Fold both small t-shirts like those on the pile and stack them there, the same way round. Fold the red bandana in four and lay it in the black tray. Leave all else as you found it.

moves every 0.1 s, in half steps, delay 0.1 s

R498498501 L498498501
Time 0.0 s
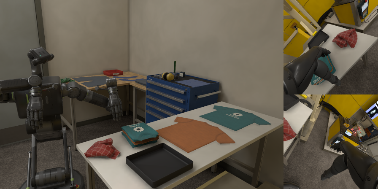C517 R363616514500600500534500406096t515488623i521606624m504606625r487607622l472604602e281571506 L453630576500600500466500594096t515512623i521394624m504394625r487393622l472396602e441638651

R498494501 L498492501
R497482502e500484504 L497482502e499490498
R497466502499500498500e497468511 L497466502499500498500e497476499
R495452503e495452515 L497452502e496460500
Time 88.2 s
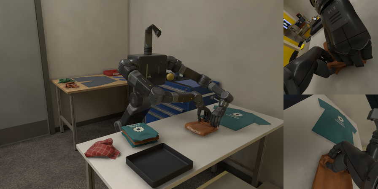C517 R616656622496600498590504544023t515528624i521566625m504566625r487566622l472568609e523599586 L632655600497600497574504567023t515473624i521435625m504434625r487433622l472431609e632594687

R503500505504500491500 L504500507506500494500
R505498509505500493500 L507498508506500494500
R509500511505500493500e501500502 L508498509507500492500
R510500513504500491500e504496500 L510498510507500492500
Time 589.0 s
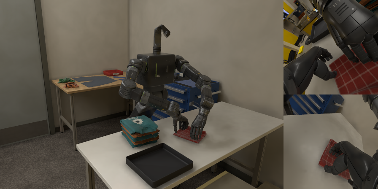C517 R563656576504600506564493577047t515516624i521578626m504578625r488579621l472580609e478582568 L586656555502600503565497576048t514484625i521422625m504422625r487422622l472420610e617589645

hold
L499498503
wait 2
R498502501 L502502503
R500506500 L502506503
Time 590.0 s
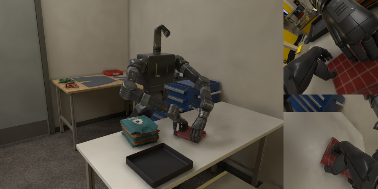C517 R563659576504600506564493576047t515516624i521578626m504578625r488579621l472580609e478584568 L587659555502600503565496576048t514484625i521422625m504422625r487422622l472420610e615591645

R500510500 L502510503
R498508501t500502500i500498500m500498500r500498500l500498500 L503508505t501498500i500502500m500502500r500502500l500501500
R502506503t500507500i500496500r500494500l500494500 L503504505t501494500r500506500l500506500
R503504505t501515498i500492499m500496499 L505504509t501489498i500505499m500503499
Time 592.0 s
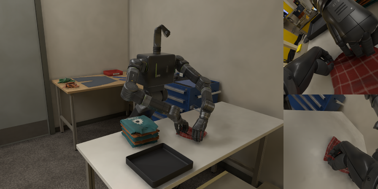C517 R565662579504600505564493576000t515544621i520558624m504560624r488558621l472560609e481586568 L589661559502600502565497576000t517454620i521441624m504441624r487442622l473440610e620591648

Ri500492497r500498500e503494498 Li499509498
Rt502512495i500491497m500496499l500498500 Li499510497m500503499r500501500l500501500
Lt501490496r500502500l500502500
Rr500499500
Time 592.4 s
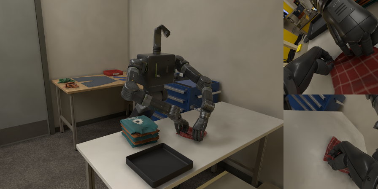C517 R565661579504600506564493576000t516543621i521557624m504558624r488556621l472558609e481585568 L590661559502600502565497576000t516455620i520441625m504443623r487443622l473441610e620591648

Ri499491497 L502502503m501503500
Rt502513495m501496499r500499500 Li500511496
Rr500499500l500499500 Lt501489495m500504499l500501500
Ri500490497 Lr500501500
Rm500495498r500498500
Rt502514494
Ri499490496l500499500
hold
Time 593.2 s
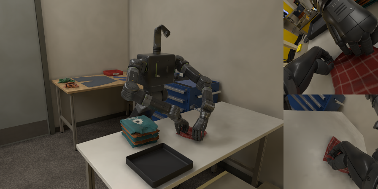C517 R566661579504600506564493576000t516543622i521557625m504557624r488554622l472555609e481585568 L590661559502600502564497576000t517454621i521441625m504443624r487446622l472444610e620591648

hold
R502494503 L503494505
R502484503i499489496 L503486505
R502476503 L503476505
R503470505 L503470505
R501468506 L503468505
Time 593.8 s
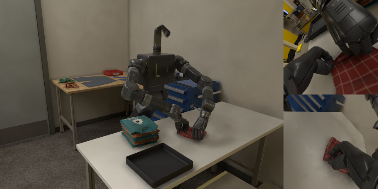C517 R566659579504600506564493577000t516543622i521557625m504557624r488554622l472555609e480583568 L590659560502600503565496576000t517454621i521441625m504444624r487446622l472444610e623589649

R501468506 L501468506
R503468505 L500466504
R503470505 L503468505
R503472505 L503472505
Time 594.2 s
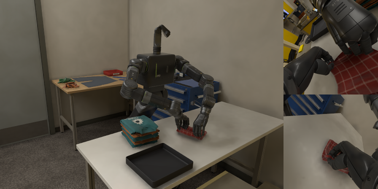C517 R566653580504600505564493576000t516543622i521557625m504557624r488554622l472555609e479581567 L591653560503600503565496576000t517454621i521441625m504444624r487446622l472444610e626587650

R502478503 L502478503
R502486503 L501486502
hold
R499498503
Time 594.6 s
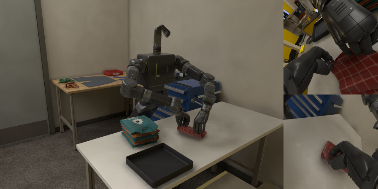C517 R567649580504600505564493576000t516543622i521557625m504557624r488554622l472555609e479580567 L591649561502600503565496576000t517454621i521441625m504444624r487446622l472444610e627585650

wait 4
R502498503 L502498503
hold
hold
L500496504
hold
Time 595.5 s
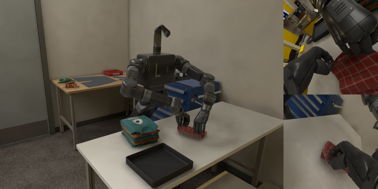C517 R567649580504600506564493576000t516543622i521557625m504557624r488554622l472555609e479580567 L591649561502600503565496576000t517454621i521441625m504444624r487446622l472444610e627585650

hold
hold
R505486509 L504488507
R508476514498500501500e506482494 L510476513
R513466518497500502500 L514466517498500501500
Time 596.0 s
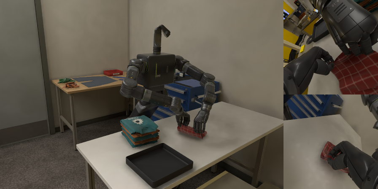C517 R567647581504600505564493577000t516543622i521557625m504557624r488554622l472555609e480578566 L592647562502600503564496576000t517454621i521441625m504444624r487446622l472444610e628584651

R514462520495500503500 L514462520e528478516
R516456521495500503500 L515456519497500502500
R515454519 L515454519
R515452519498500504500 L514452520499500503500
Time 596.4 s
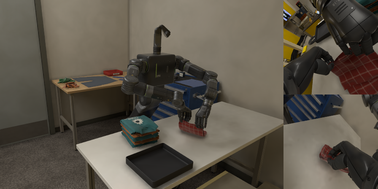C517 R570640585502600502564497577000t516543622i521557625m504557624r488554622l472555609e482573565 L595640565502600501565498576000t517454621i521441625m504444624r487446622l472444610e634580655

R514448520496500505500 L514448520499500503500
R514446520 L514446520
R513446518 L513446518498500501500
R512446516e510470497 L512446516
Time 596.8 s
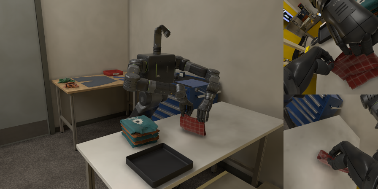C517 R573630588500600500564499577000t516543622i521557625m504557624r488554622l472555609e484568564 L597630568500600500565500576000t517454621i521441625m504444624r487446622l472444610e639576659

R512446516 L511446515
R511446515 L511446515
R508450514 L510450513e512470509
R507452512 L509452511
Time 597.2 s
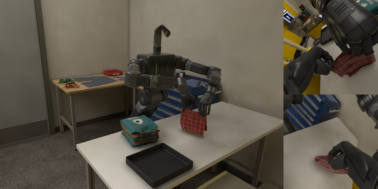C517 R575620590500600501564499577000t516543622i521557625m504557624r488554622l472555609e485563564 L600620571500600500564500576000t517454621i521441625m504444624r487446622l472444610e642571661

R506454510 L506456510
R505460509 L505462509
R504466507 L505466509
R503478505 L503476505
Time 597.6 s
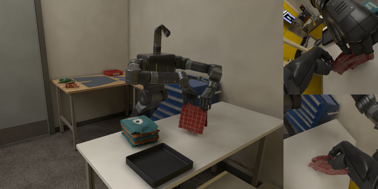C517 R576612592500600501564499577000t516543622i521557625m504557624r488554622l472555609e486560564 L601612572500600500565500576000t517454621i521441625m504444624r487446622l472444610e644567662

hold
hold
hold
hold
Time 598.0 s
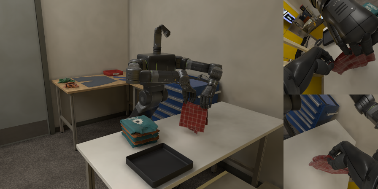C517 R576611592500600501564499577000t516543622i521557625m504557624r488554622l472555609e487559564 L601611572500600500565500576000t517454621i521441625m504444624r487446622l472444610e644566662

hold
hold
hold
hold
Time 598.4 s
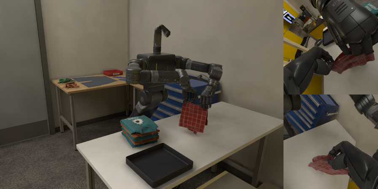C517 R576611592500600501564499577000t516543622i521557625m504557624r488554622l472555609e487559564 L601611572500600500565500576000t517454621i521441625m504444624r487446622l472444610e644566662

R499498503498500501500
hold
hold
hold
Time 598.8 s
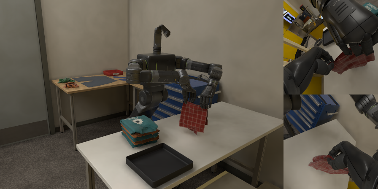C517 R576611592500600500564500577000t516543622i521557625m504557624r488554622l472555609e487559564 L601611572500600500565500576000t517454621i521441625m504444624r487446622l472444610e644566662

hold
hold
hold
R510500510500502500500 L509502508498502501500
R520504519498504501500 L518504515498504501500
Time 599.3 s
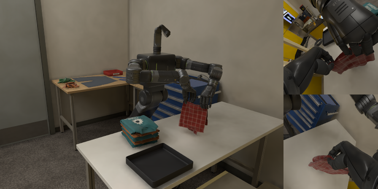C517 R576611592500600500564500577000t516543622i521557625m504557624r488554622l472555609e487559564 L601611572500600500565500576000t517454621i521441625m504444624r487446622l472444610e644566663

R527508524497506502500 L525508520498506504500
R528508525497506502500e531490501 L528508521498508504500
R532508528497508502500 L530512524497508502500
R533510529497508502500 L530514524497508502500
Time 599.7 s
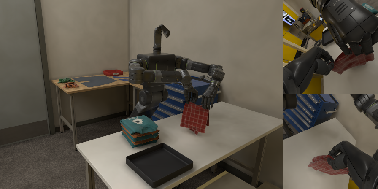C517 R582613596499600499567502574000t516543622i521557625m504557624r488554622l472555609e494558564 L606613576498600498568502573000t517454621i521441625m504444624r487446622l472444610e647570667

R534512531497508502500 L533514525497508502500
R536514530497508502500 L535516524498508504500e512512525
R539516531497508502500r500499500 L536518526498510504500e511512528
R540516533497508502500 L537520527496510505500
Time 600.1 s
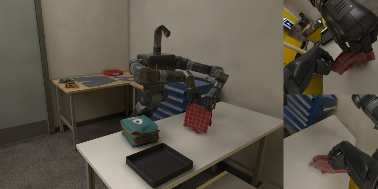C517 R588615601497600497571505571000t516543622i521557625m504557624r488554622l472555609e500557565 L611616580497600497571505570000t517454621i521441625m504444624r487446622l472444610e649572672

R541518534498510504500 L535524528496510505500
R542522533498510504500 L535526528496508505500
R541524532497510502500 L534528527498508504500
R539526531495508503500e558498520 L533530525498508504500
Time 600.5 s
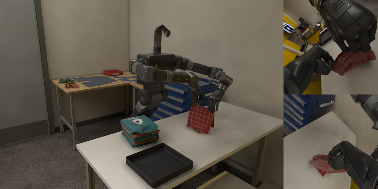C517 R597619607494600495575508566000t516543622i521557625m504557624r488553622l472555609e511557567 L619621585493600494576509565000t517454621i521441625m504444624r487446622l472444610e651576678

R539530531496508505500e553498520 L530534524498506504500
R538532529496506505500e558502524 L530536524496504505500
R535538528498504504500 L528540525496504505500
R534538527497504502500m500496499 L529540523498504504500
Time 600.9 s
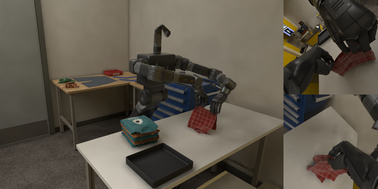C517 R606626614490599493578513561000t516543622i521557625m504557624r488553622l472555609e524558572 L626629590489599492578514561000t517454621i521441625m504444624r487446622l472444610e652582684

R531544526495504503500 L525542520498504504500
R530542524495504503500t502515494 L525540520498504504500
R530544524496504505500l500499500 L525540520497504502500
R529542523 L524538521495502503500
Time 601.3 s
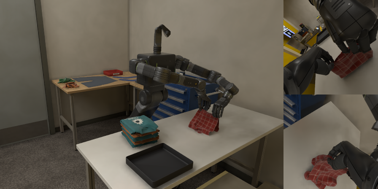C517 R612635619487599490579517559000t516543622i521557625m504556624r488553622l472555609e534563578 L632638594486599490579517558000t517454621i521441625m504444624r487446622l472444610e651587687

R526540522498502504500i499488496m500496498r500499500 L524538521496500505500
R524540521496500505500 L523540519
R524540521495500503500 L521536516498500504500e498514504
R522540518495500503500t502515493i500487495m501496498e530542531 L518536515498500504500
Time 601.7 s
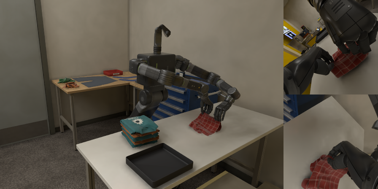C517 R618644623483598488579521558000t516544622i521557625m504556624r488552622l472554609e541568584 L637646598483598488579521558000t517454621i521441625m504444624r487446622l472444610e651591689

R521538516498500504500l500499500e522554531 L518534515498500504500
R518536515498500504500e518556531 L514532513498500504500
R514534513497500502500e515550530 L513530511497500502500
R511532512497500502500e510548529 L509530511
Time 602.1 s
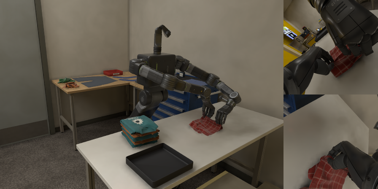C517 R623652626480597486578524557000t516544622i522557625m505556624r488552622l472553609e545579590 L641653601480597486578524557000t517454621i521441625m504444624r487446622l472444610e650594690

R509530508e507546528 L508528509498500501500
R507528508e508542526 L507526508
R502516503e504528516
R499506503
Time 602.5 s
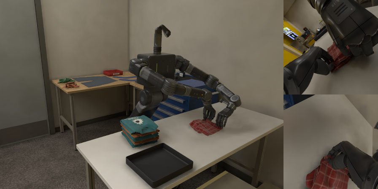C517 R625658627479597485578526557000t516544622i522557625m505556624r488552622l472553609e546587595 L643659602480597485578525557000t517454621i521441625m504444624r487446622l472444610e648596689

L497496499500500500500
hold
hold
hold
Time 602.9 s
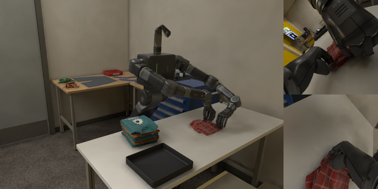C517 R625659628479597485578525557000t516544622i522557625m505556624r488552622l472553609e546587595 L643659602479597485578526557000t517454620i521441625m504444624r487446622l472444610e648596689

hold
R495496499 L496498498
hold
L496496498
L497496499
hold
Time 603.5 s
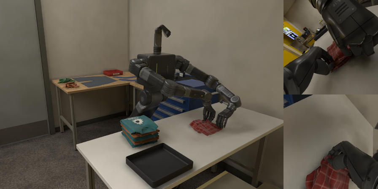C517 R625659627480597485578525557000t516544622i522557625m505556624r488552622l472553609e545587594 L643659602479597485578526557000t517454620i521441625m504444624r487446622l472444610e648596689

hold
R497498502502500499500t501513495i498489496m500496499l500501500 L498498501501500497500
R496498500502500496500t500504499i498494498m500499500r500503500l500504500e492512498 L496496500502500496500t501489496
R498498501503500494500t500494502i499500500m500503501r500506500l500505500e487520498 L497496499503500494500t500494498i499509497m500502499r500499500l500499500
R498498501503500494500t500490502i500502500m500504501r500507500l501506500e488522500 L497496499505500493500t499505502i500502500m500497501r500495500l500495500
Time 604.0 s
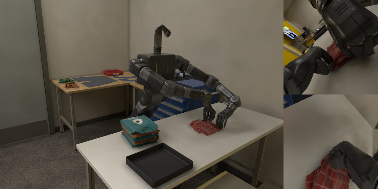C517 R625659627481597486579523557000t515543622i521557625m504556625r488555622l472557609e544589594 L643659602481597486579523557000t517454621i521441625m504444624r487446622l472444610e648595689

R502498503505500493500t500487502i500505500m499507501r500507500l500506500 L499498503505500493500t498513503i500498500m500495501r500492500l500494499
R502498503505500493500t500493501i500503500m499502500r500503500l500504500 L500498504506500494500t498514503r500494500l500494500
R502498503505500493500t500494500i500505500m500505500r500505500l500506500 L502498503504500495500t499513502i500494500m500495500r500494500l500493500
R502496503504500495500t500498500i500503500m500502500r500503500l500504500 L501496502503500494500t500505501i500497500m500497500r500497500l500496500
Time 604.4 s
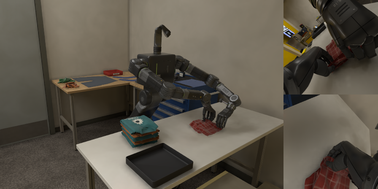C517 R626659628486598490580517558015t515531624i521561625m504562625r488562622l472563609e542591593 L643659602486598490580518558015t515468624i521438625m504438625r487438622l472436609e649594689

R501496502504500495500t500495500i500505500m500505500r500506500l500506500 L499496503505500493500t500505500i500495500m500495500r500495500l500495500
R502498503503500494500t500498500i500503500m500502500r500503500l500503500 L500496504505500493500i500497500m500497500r500497500l500497500
R502498503505500493500t500495500i500505500m500505500r500505500l500505500 L503496505504500495500t500505500i500495500m500495500r500495500l500495500
R502496503505500493500t500498500i500502500m500502500r500502500l500502500 L503498505504500495500t500503500i500497500m500497500r500497500l500497500
